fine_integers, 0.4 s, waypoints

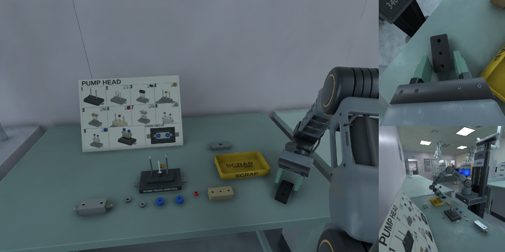R 420 -78 26, -59 48 -65, 63 78 0, 48. Base. Camera -86 253 544, 87 -3 -49, -5 -100 -2
41974,-7756,2565,-7683,-21676,-3611,4828,0,0,0

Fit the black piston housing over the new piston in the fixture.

41975,-7803,2552,-7688,-21677,-3607,0,0,0,3
